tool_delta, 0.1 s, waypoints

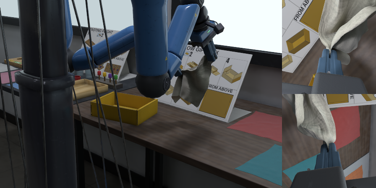R 252 254 1303, 40 87 29, 63 -48 61, 2. L 142 333 1397, 54 78 33, -21 50 -84, 2. Base. Camera 553, 0 29 96, 100 -1 0

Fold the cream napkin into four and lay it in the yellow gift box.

R519514491499501501498 L504506517506508485498 B500500500
